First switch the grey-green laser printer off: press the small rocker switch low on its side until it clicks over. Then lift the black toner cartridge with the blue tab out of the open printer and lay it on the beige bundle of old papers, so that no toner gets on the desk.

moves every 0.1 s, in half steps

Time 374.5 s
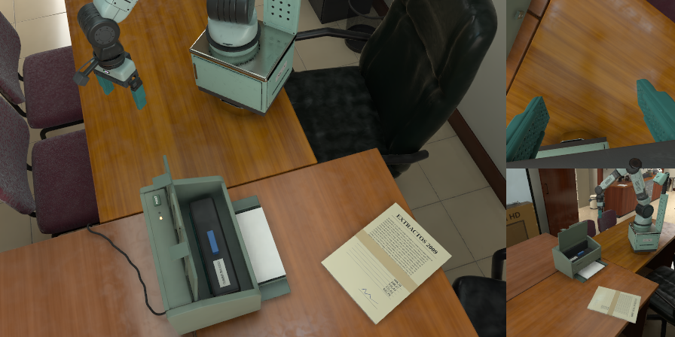C559 R422730441501600496414503550094e477625481

hold
R498502501
R497508502501498502500
R491518504504494505500
R486530508506490508500e484506489
R480542510508488511500e476508488
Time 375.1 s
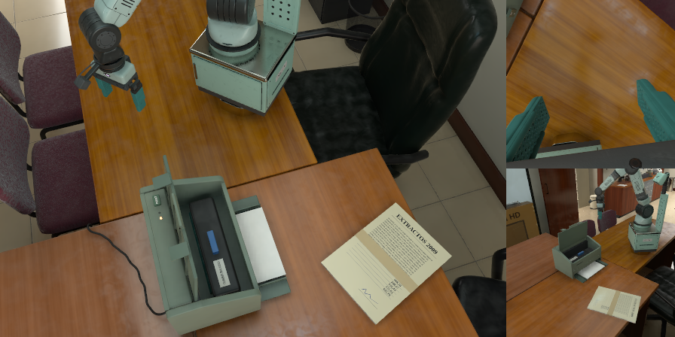C559 R420734442498600499411499546094e476626479

R477550509508484511500e470512483
R477560509508478511500e463516480
R479568508507474512500e457518482
R481572501501470512500e451520484
R491576494496466508500e443524487
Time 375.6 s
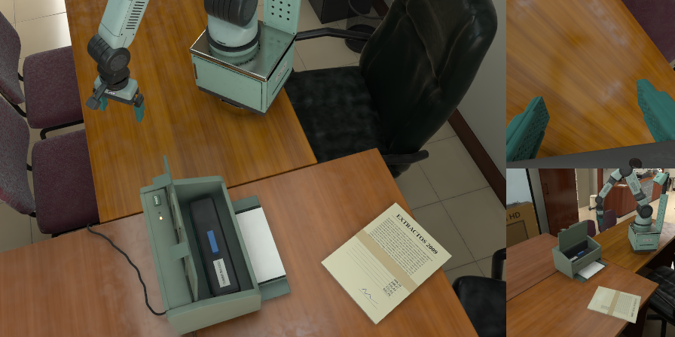C559 R414751444487599503404487526094e465631474

R501576484492464506500e436526495
R513572473487464502500e432528503
R525564464479464498500e431528511
R535552454472464496500e430528520
R544540445466464495500
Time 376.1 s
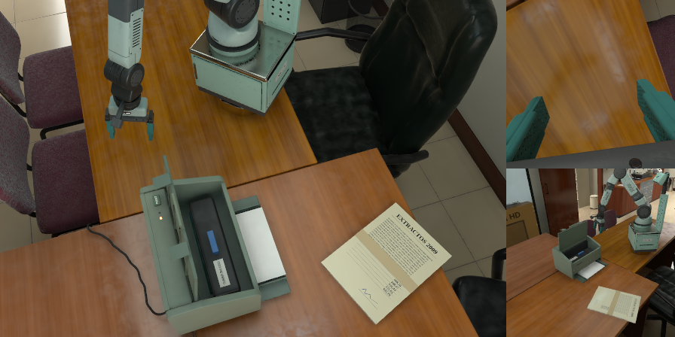C559 R419769436488598484401487495094e447638475

R549522439462468493500
R552506439461472491500e439526538
R552490442461476491500e447524539
R547480445462482493500e454522539
R537474455466486495500e462520536
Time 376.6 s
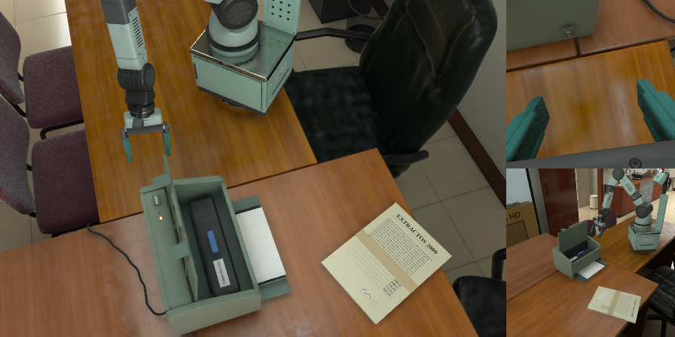C559 R432770420502587450404488475094e432645483

R530474463471488494500e468516531
R522478476479492495500e478512524
R514486485488496497500
hold
hold
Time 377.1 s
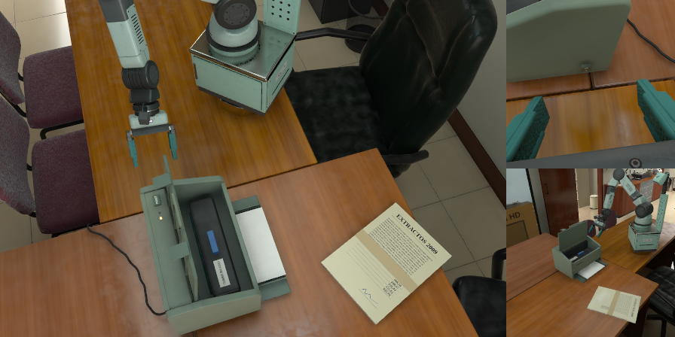C559 R437765414508577437405486471094e428647489

hold
R500510497500500500460
R501522492500500500460
R501536484500500500460
R503548480500500500460
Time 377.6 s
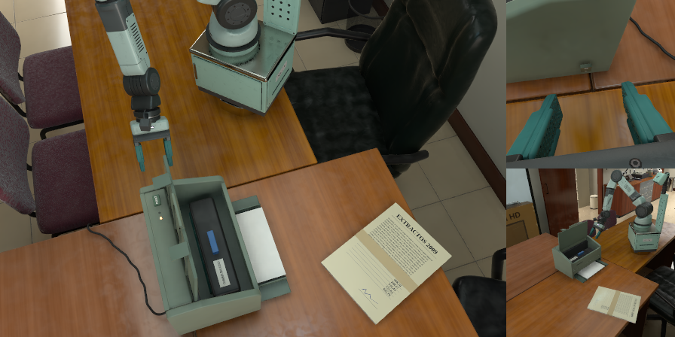C559 R437771412508577437405486471057e426650484

R503556478500500500460
R503558478500500500460
R502556476500500500464
R502556476e495546446
R504554475e498546447
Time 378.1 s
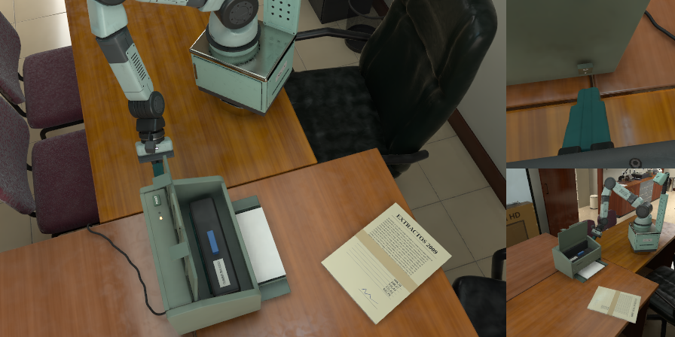C559 R438786406509577437405487471000e422663471

R505548476e498544457
R505536476e501534467
R505520476e504520475
R505508479e507510482
R505504484500502500500e506504488
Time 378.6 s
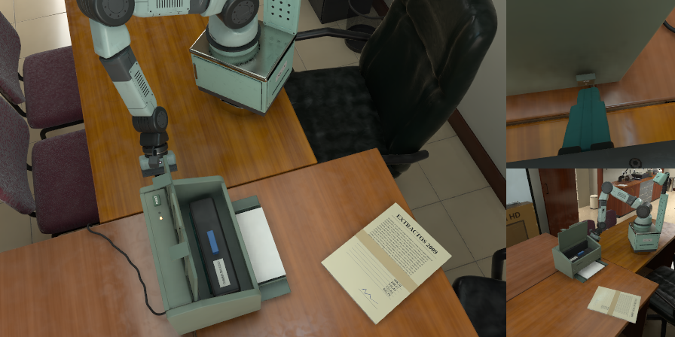C559 R439793400508577437405487471000e422671463

R503500488e506502491
R503500490e505500494
R502500493e504500495
R502500493e502500496
Re502500499
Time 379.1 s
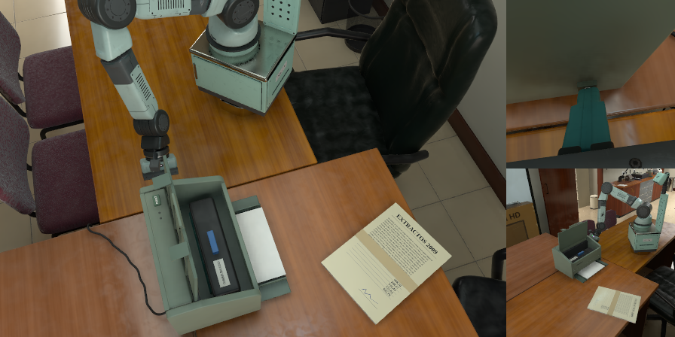C559 R440793398508577437405487472000e423671461

hold
hold
R505492504
R513480510
R522462523499500498500
R531442532499500498540
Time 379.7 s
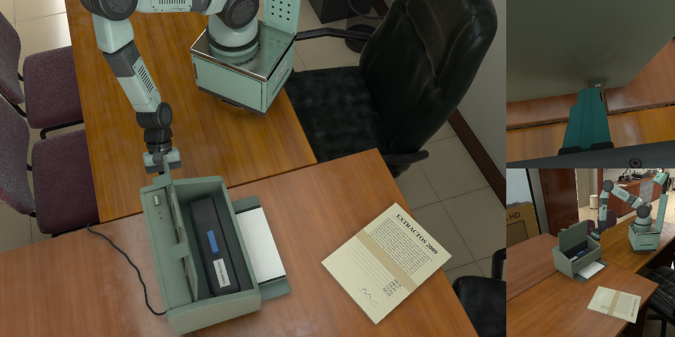C559 R444787401508577436405487472000e425667463

R543426535498500497540
R554416532496498495540
R557412527496500495540
R561410519496500495530e559420539
R566414498494498495500e564430530
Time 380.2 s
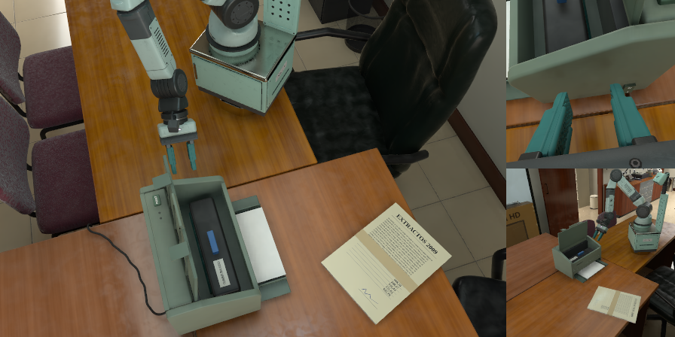C559 R458764408511574434405489472043e436647473

R568422477494498495500
R564440448494498495500
R552466422494498495500
R542490402495498496500
R529514399496500495500
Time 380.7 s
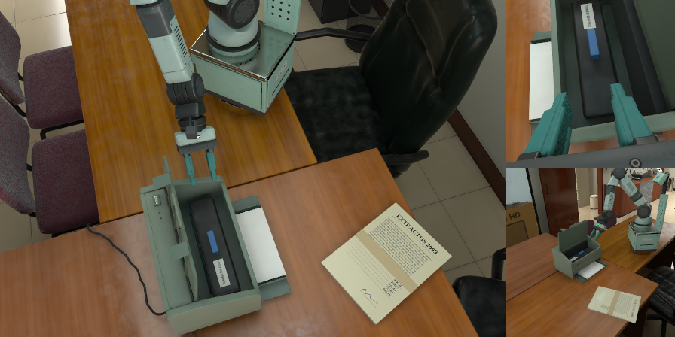C559 R473754389515570430405492471043e448640469

R521528395496500495500
R516534401
R511534410498500497500
R510530423e504548448
R505522446499500498500e507534462
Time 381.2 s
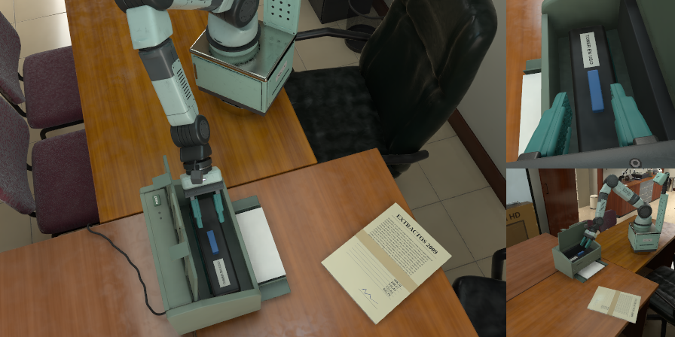C559 R476762367517568429404494471043e448654452

R503514468e505520476
R499508486e500510490
Re499504496
hold
hold
R499506496
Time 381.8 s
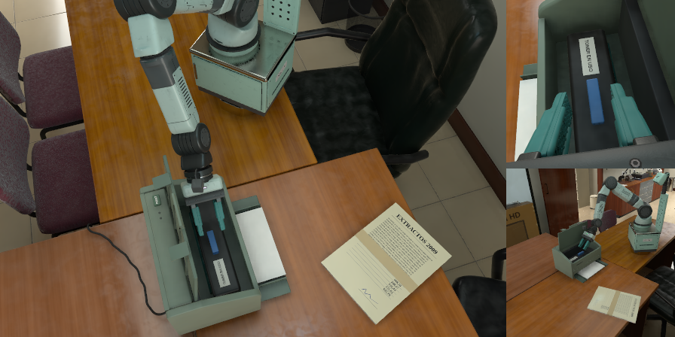C559 R477764363517568429404495471043e449657448

R499516488
R501528484
R503534483
R500530487
R500522493
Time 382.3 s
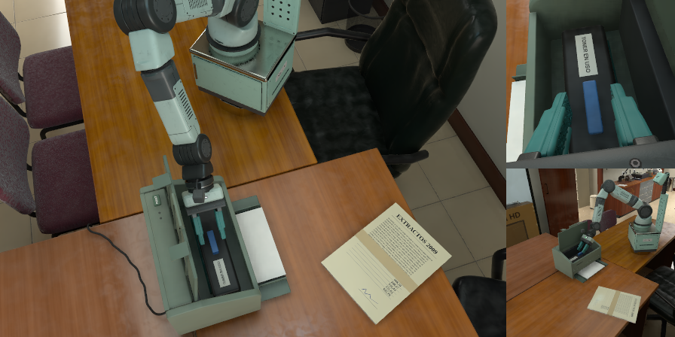C559 R477770359517568429404495471043e448663444

R500518497
R500514500
R500510500
hold
hold
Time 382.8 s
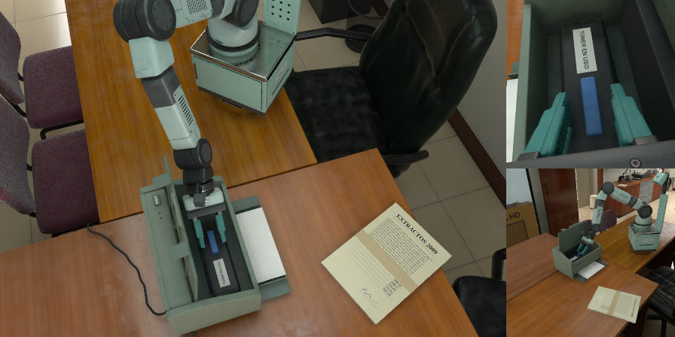C559 R477773359517568429404495471043e447666442

R500500500500500500460
R500500500500500500460
R500500500500500500462
hold
hold
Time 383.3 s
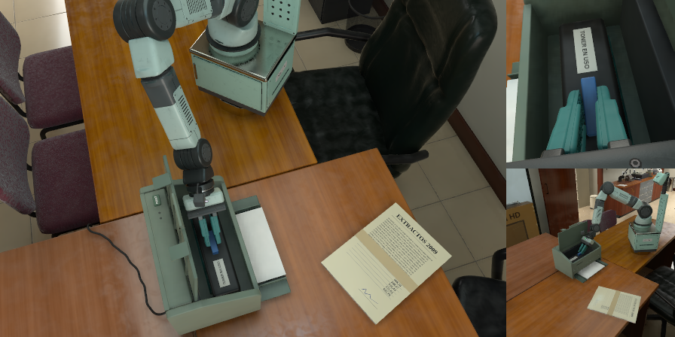C559 R477773359518568429404495471016e447666442

hold
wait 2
R500490500
R500480500
R500466500e512470513
R503452500e514462519
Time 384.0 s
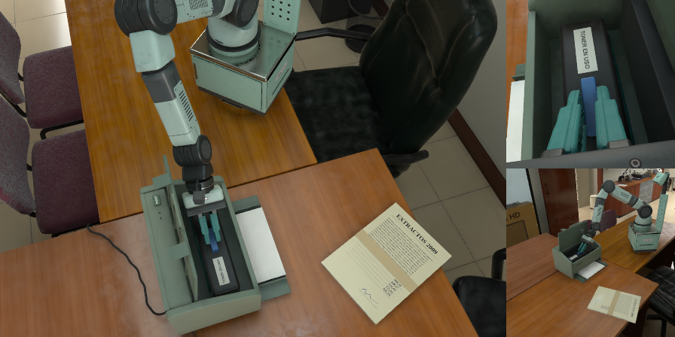C559 R477769359518569429404495471016e448663444

R506438501e515456526
R507432502e514454529
R510430503e518454531
R510436503e519458529
R508454501
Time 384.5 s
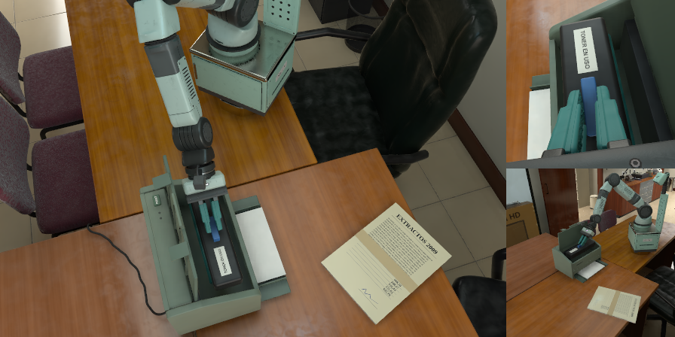C559 R479752360517569429404495471016e453651451

R506470501
hold
R500494500
hold
R500496500
R503496500
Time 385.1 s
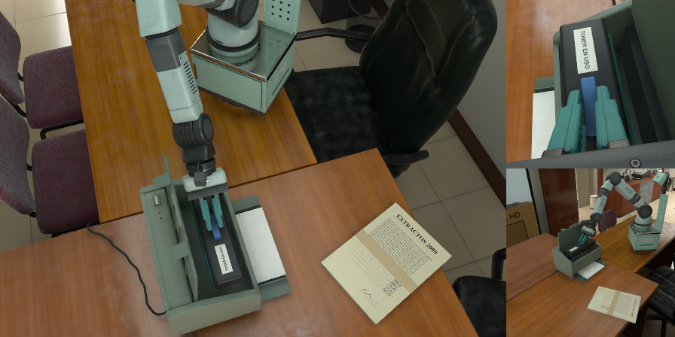C559 R480750360517568429404495471016e454649453

R510496503499502498500
R524496505499504498500
R547494510499506498500
R568492514500510497500
R586494516501512494500
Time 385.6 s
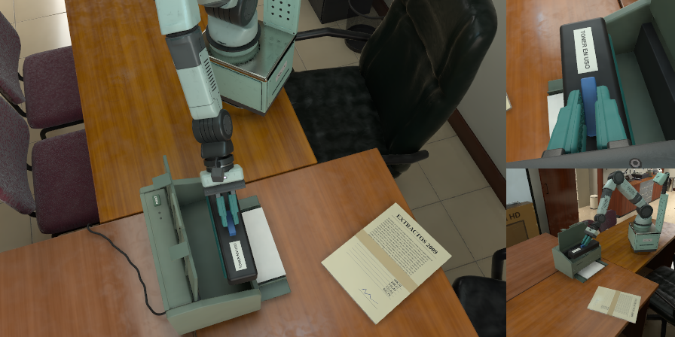C559 R491750362514568428403497477016e464646451

R601496515501514494500
R607500513499516496500
R603502508500516497500
R604510503500516497500
R605512497499518498500
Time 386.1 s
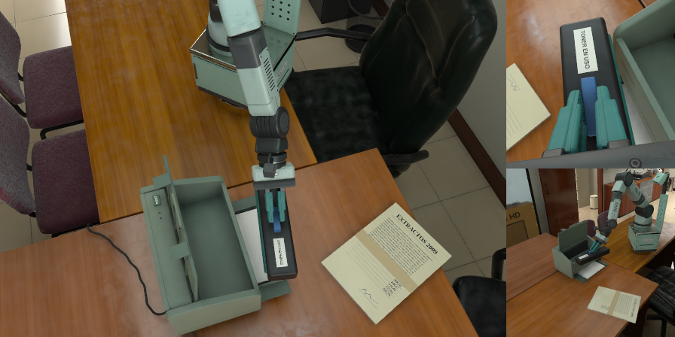C559 R519751364505568427400500493016e491644448

R605518494499518498500e614524490
R603518491499518498500
R600520488500518500500
R603522488500518500500
R602522489499518498500
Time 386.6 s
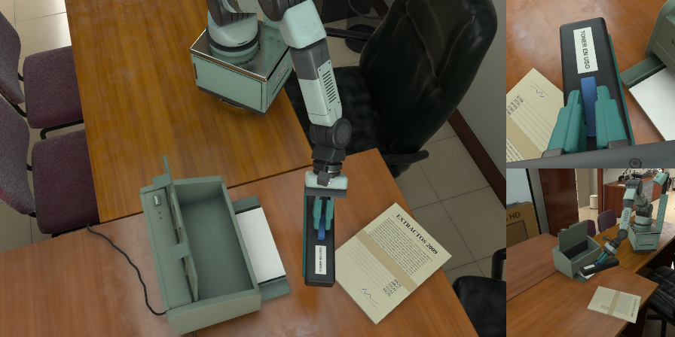C559 R546758361492568428401500511016e520653446

R603522488499518498500
R603520488497518500500
R602522489497518500500
R600524491499516498500
R597528490500516500500
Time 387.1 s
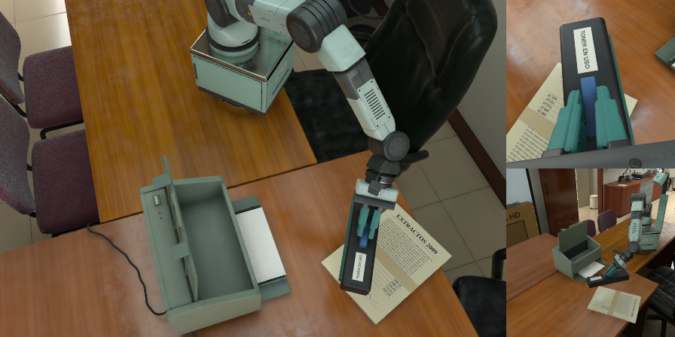C559 R573765358479568430404500528016e537671443

R594542490500516500500
R584554490499514498500
R570560490496510498500
R551556492497506500500
R532542493497504500500
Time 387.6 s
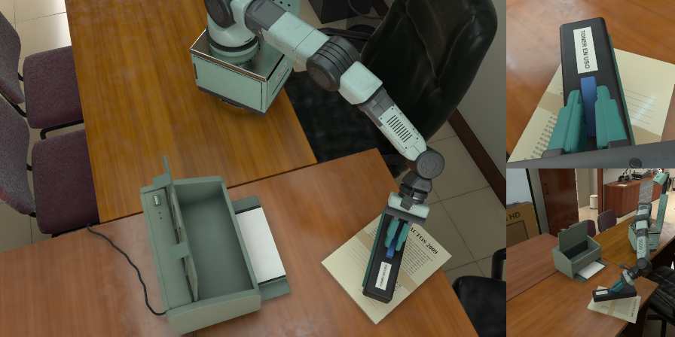C559 R592780357472569433408499538016e551702442

R519524496
R509508498
hold
R502494499500500500500
hold
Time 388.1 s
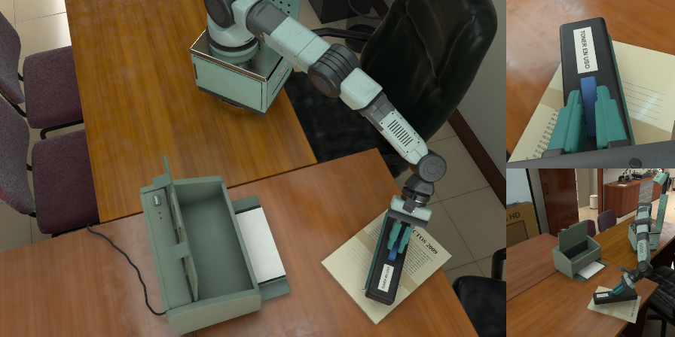C559 R593783356471568433408500539016e553709443

hold
R500508500
R500520503
R500526503
R501522502
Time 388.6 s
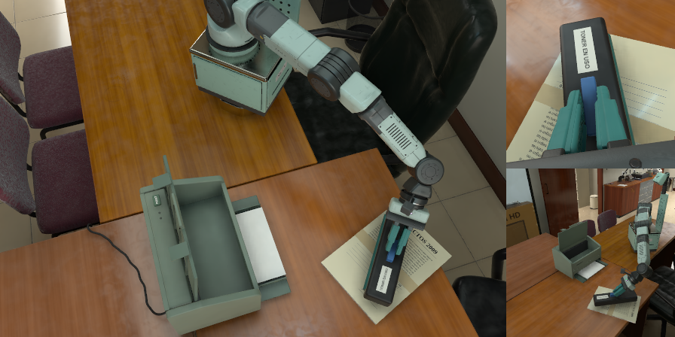C559 R593787356471568433408500539016e553712444

R501516502
R501512502
R502506499
R500506500
R500504500
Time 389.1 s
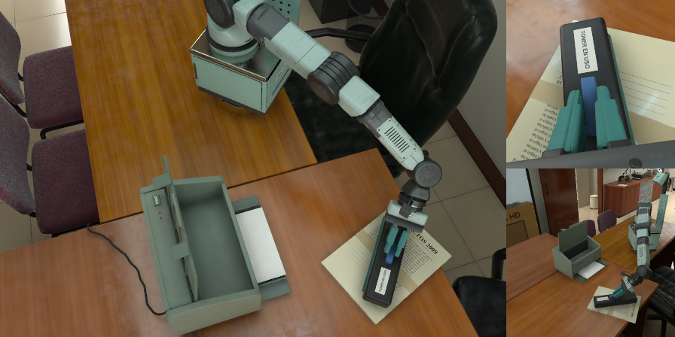C559 R593790357471568433408500539016e553716444

hold
hold
R500502500500500500514
hold
hold
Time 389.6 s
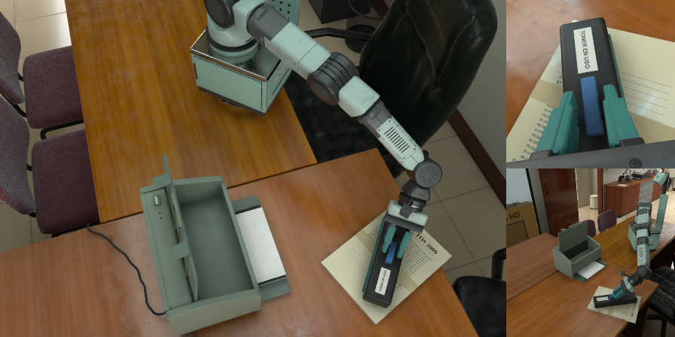C559 R593790357471568433408500539030e553717444

hold
R500500500499500498540
R501494502500500500540
R502482506500500500540
R505466514500500500536
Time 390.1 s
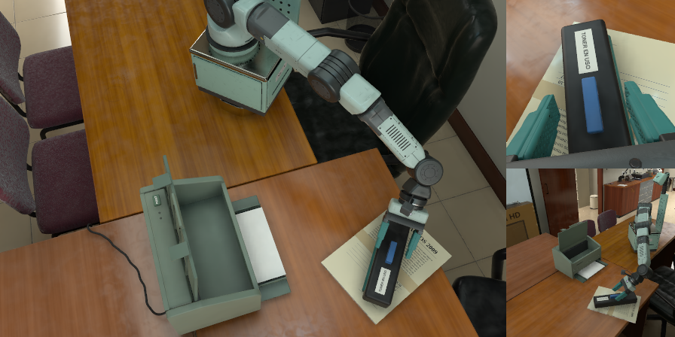C559 R594788358472568433408500539070e553714444

R507450520
R511436529
R516424535
R518420541
R518422544
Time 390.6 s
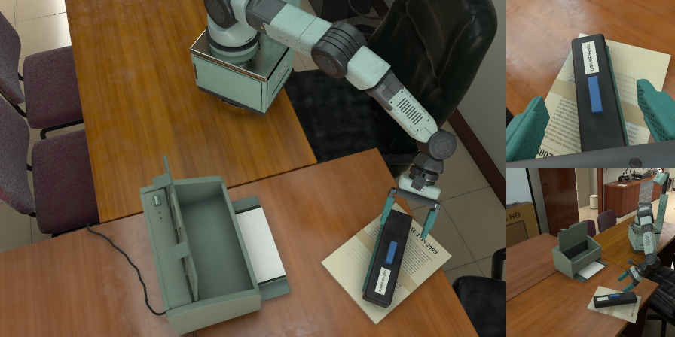C559 R597769366472568432408500539094e553695446

R516434538
R513444530
R508464521e505470516
R505476514
R502490506
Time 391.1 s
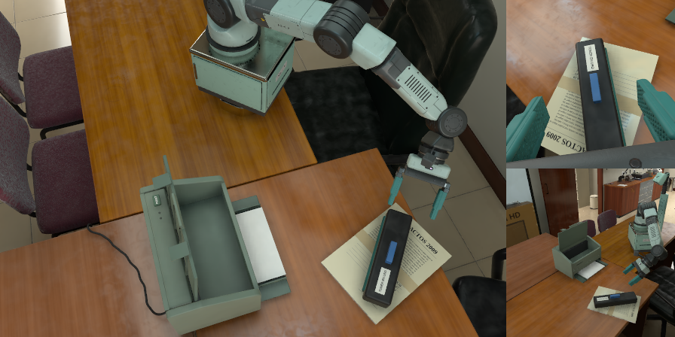C559 R600758373472568433408500539094e554683451

hold
hold
hold
hold
hold
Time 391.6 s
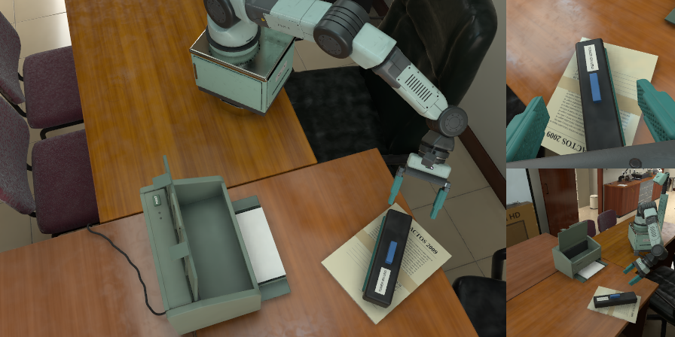C559 R600758373472568433408500539094e554683451

hold
hold
hold
hold
hold
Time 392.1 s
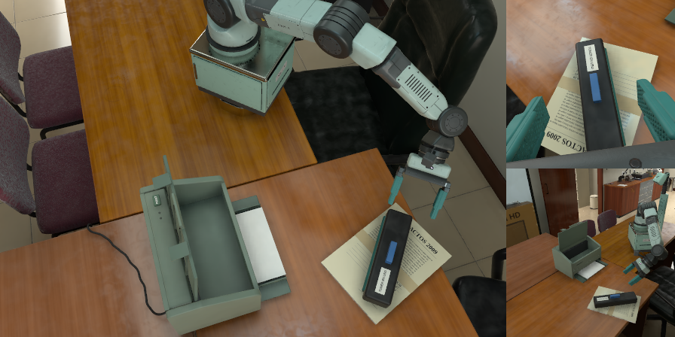C559 R600758373472568433408500539094e554683451

done
